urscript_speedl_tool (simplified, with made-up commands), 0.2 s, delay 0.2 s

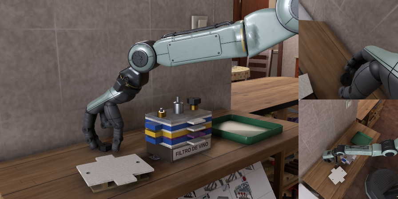R -125 265 763, 0 100 0, -87 0 50, 47, tips 19 23 149, 30 88 150, 8 89 150, -14 50 75. Camera 286, -1 19 98, 100 3 0

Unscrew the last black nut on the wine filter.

speedl(in_tool([0.000, 0.000, -0.090, 0.00, 0.00, 0.00]), a=5)
rq_move(153)
set_thumb([0.000, 0.000, 0.000])
set_index([0.000, 0.000, 0.000])
set_middle([0.000, 0.000, 0.000])
set_ring([0.000, 0.000, 0.000])
